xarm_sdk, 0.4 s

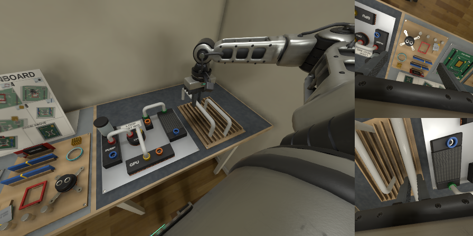R 400 -334 135, 0 0 -100, 17 99 0, 15. L 389 238 294, 0 0 -100, 0 100 0, 110. Base. Head -33 47. Camera 107 -44 470, 57 -37 -73, -54 -84 0
right.set_servo_cartesian([400.3, -334.2, 135.0, 180.0, 0.1, 170.5])
right.set_gripper_position(113)
left.set_servo_cartesian([389.1, 237.7, 294.4, -180.0, 0.0, -179.9])
left.set_gripper_position(850)
base.move(0.0, 0.0, 0.0)
head.move(-33.0, 46.9)

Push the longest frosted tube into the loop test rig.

right.set_servo_cartesian([400.2, -290.8, 173.1, 180.0, -0.3, 155.3])
right.set_gripper_position(0)
left.set_servo_cartesian([389.3, 238.0, 294.2, -180.0, 0.0, -179.9])
